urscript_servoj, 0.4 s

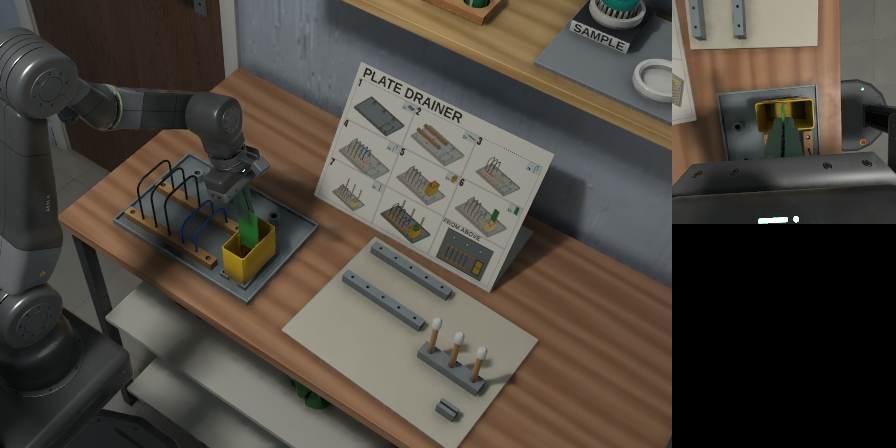R joints 7 26 99 -18 55 94, 471 -170 173, 0 -26 -97, -100 1 0, 1. Torso joints 482. Base. Camera -339 -870 1429, 54 33 -77, 56 -83 4
servoj([0.1226, 0.4556, 1.7281, -0.3168, 0.9535, 1.6390])
rq_move(252)
set_torso([0.482])
set_base([0.000, 0.000, 0.0000])

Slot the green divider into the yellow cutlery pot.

servoj([0.1247, 0.5261, 1.7796, -0.3483, 0.8368, 1.6875])
rq_move(254)
set_base([0.000, 0.000, -0.0001])
